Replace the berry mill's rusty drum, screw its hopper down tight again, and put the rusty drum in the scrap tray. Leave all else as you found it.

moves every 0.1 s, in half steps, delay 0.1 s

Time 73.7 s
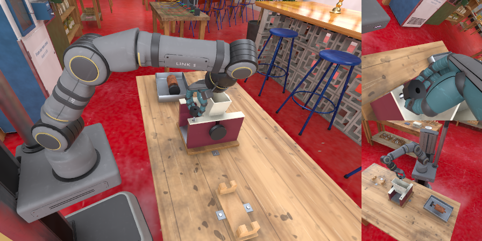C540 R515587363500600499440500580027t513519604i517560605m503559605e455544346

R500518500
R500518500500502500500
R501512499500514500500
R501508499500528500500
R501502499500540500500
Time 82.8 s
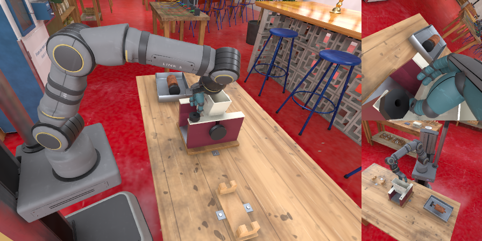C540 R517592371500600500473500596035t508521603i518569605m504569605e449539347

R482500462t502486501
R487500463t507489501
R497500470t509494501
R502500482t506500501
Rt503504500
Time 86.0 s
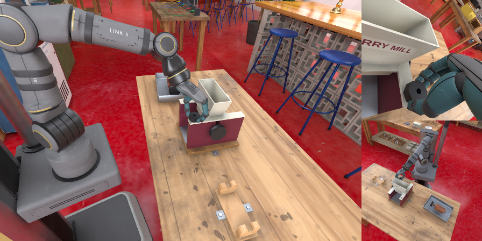C540 R515593363499600500582501442026t508520604i518558605m504559605e418532355

R500498497499538499500t511531487
hold
Rt514532487
hold
hold
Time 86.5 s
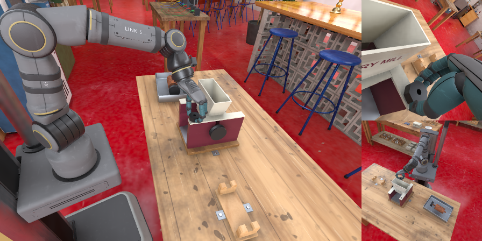C540 R515593363501600500562499421025t506520604i518557605m504558605e425532352

Rt508517496i499489497m500494498
R499496499501502501500t499500500i500499500m500499500
Rt500499500i500501500m500501500
Rt500499500i500502500m500502500
Rt501499500i499502500m500502500
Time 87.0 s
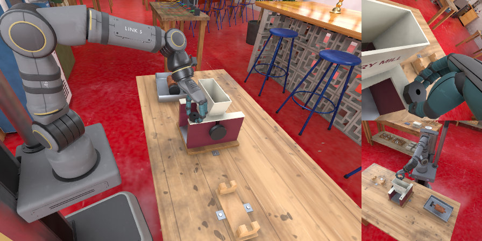C540 R515592363500600500561500421029t506518604i519559606m504560606e426532352

Rt500498500i499502500m500503500
Rt503492500i499508500m500508500
R500496500t504488500i500515499m500513500
R500470500t505484500i500517499m500516499
R501436499t504485500i500515499m500515499
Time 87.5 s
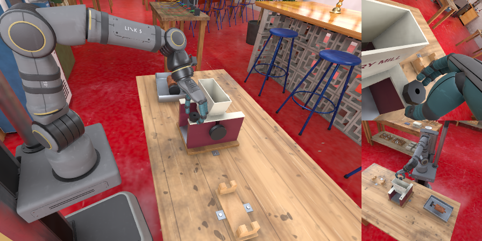C540 R515592363500600500561500421048t509509604i518570605m504570606e425532352

R499402493i500508500m500509499
R494382484m500504500
R480382461t501498500
R468396439
R462424426
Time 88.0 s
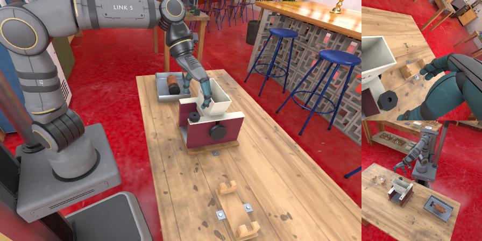C540 R513572360500600500561500421072t512497604i518582605m504581605e422532353

R463450428
R474474448
hold
R496496490
hold
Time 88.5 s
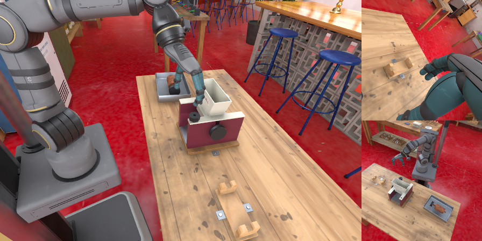C540 R507564349500600500561500421072t513497604i518581605m504581605e413532357

hold
hold
hold
hold
R503500500
hold
hold
R501500501
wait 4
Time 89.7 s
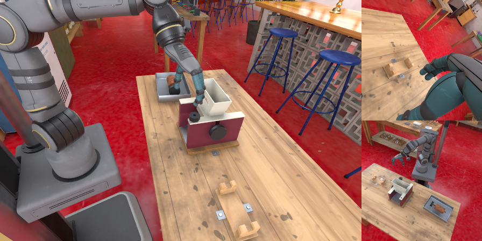C540 R507564349500600500561500421072t513497604i518581605m504581605e413532357

hold
hold
hold
hold
hold
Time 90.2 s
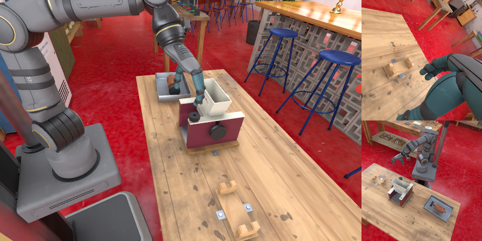C540 R507564349500600500561500421072t513497604i518581605m504581605e413532357

hold
hold
hold
hold
hold
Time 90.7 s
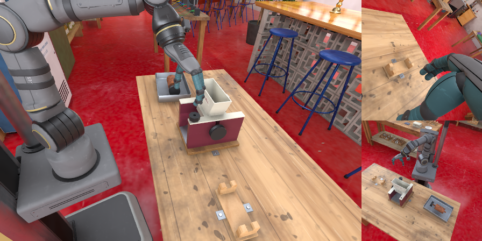C540 R507564349500600500561500421072t513497604i518581605m504581605e413532357

done
